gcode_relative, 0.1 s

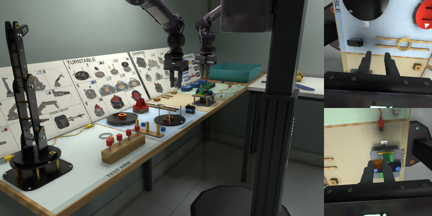R 304 -167 134, 1 0 -100, -100 0 -1, 19. L 344 78 131, 0 0 -100, 100 0 0, 29. Base. Camera -246 1094 387, 53 -79 -30, -84 -55 -1

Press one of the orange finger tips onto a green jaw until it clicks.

T1 G91 G1 X-4.9 Y2.5 Z-3.7 A0.0 B0.0 C0.0 S0.0
